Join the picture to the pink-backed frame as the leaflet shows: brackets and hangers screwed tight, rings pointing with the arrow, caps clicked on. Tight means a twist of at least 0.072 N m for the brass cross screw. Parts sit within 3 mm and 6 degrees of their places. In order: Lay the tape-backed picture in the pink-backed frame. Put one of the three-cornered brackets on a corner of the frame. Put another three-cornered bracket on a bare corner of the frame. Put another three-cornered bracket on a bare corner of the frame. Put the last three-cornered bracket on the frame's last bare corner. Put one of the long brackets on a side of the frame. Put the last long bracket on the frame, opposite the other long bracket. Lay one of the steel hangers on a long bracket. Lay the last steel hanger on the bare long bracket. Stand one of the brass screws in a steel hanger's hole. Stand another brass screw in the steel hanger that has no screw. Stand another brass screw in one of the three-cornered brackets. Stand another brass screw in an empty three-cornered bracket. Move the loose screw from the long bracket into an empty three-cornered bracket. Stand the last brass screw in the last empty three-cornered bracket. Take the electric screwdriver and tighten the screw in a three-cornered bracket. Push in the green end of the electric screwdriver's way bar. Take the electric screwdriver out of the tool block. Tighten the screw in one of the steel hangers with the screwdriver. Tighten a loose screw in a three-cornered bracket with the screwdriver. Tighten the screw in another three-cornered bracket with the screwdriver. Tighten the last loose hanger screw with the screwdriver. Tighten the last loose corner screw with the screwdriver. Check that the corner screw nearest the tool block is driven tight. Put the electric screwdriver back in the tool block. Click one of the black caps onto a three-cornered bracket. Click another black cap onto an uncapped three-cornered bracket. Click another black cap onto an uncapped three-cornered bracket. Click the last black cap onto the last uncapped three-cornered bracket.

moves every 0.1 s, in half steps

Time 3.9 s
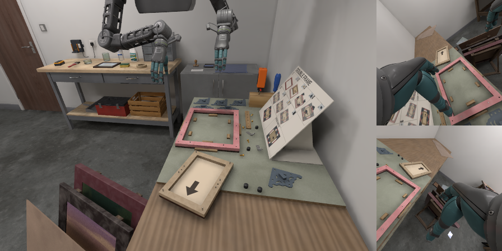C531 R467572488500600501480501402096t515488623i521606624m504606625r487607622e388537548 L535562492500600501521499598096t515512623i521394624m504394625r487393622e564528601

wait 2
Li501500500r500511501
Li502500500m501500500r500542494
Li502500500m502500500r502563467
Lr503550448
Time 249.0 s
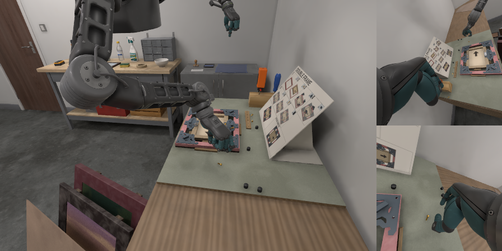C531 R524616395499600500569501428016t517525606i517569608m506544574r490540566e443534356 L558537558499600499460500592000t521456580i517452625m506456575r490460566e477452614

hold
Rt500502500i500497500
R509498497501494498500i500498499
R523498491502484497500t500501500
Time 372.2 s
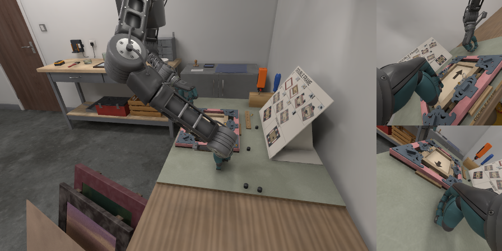C531 R524636394499600500529500596000t518537606i520553608m506544565r490542558e458528383 L500609483532592478424539551000t521456580i517452625m506456575r490460566e434555590

Rt500490501i499512500m500499504r500499504
Rt499494500i498509500m500500506r500499505
Ri498506500m500500506r500499506
Rm500500505r500499504
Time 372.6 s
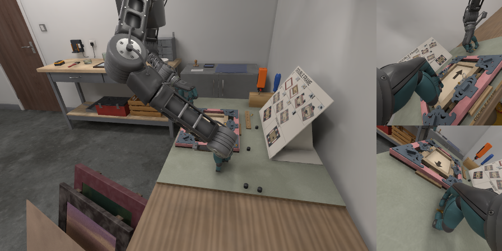C531 R524636394499600500529500596009t518529606i518564608m506544570r490541563e458528383 L500609483532592478424539551000t521456580i517452625m506456575r490460566e434555590

Rr500499503
Rm500500502
Rr500500501
Rm500500501
hold
R500498500
R500492500501500503500
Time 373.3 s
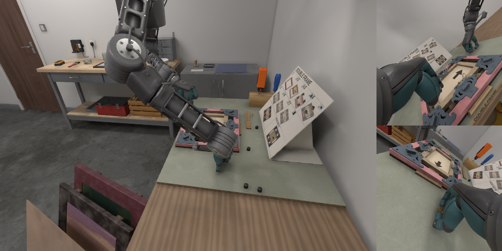C531 R524636394499600500529500596009t517530606i518565608m506543574r490540566e458528383 L500609483532592478424539551000t521456580i517452625m506456575r490460566e434555590

R503484499501500506500
R507484497504500512500
R512488496506500519500
R515494496508500524500
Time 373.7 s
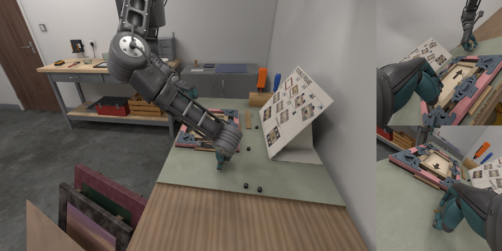C531 R525633394491600503529500596009t517530606i518565608m506543574r490540566e461527382 L500609483532592478424539551000t521456580i517452625m506456575r490460566e434555590

R515498496509498530500
R513500495509500533500
R515500496509500530500
R512500496508500527500
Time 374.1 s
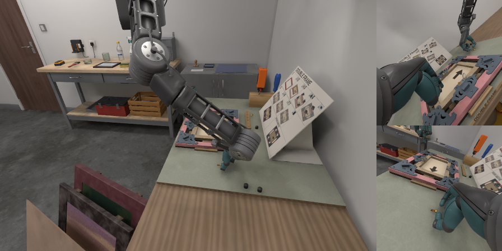C531 R528633393470595509528500596009t517530606i518565608m506543574r490540566e474532386 L500609483532592478424539551000t521456580i517452625m506456575r490460566e434555590

R510500500507500522500
R507500500503500514500
hold
hold
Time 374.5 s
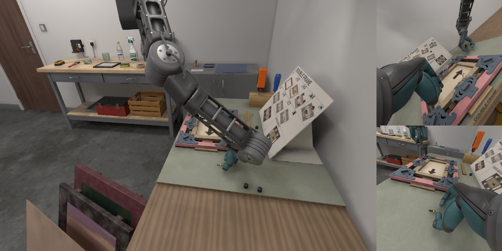C531 R529632393460591512528500596009t517530606i518565608m506543574r490540566e482534389 L500609483532592478424539551000t521456580i517452625m506456575r490460566e434555590

hold
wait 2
R497502501500498500500
R494502501
R492502502500496500500
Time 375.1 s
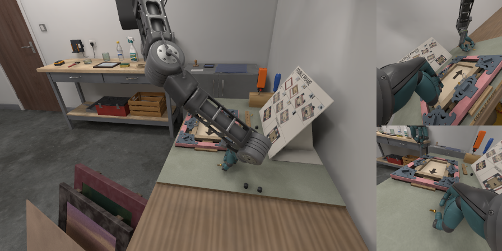C531 R528633393460591511527500596009t517530606i518565608m506543574r490540566e482534389 L500609483532592478424539551000t521456580i517452625m506456575r490460566e434555590

R490502500
R490504500500496500500
R490504500501496498500
R492504502
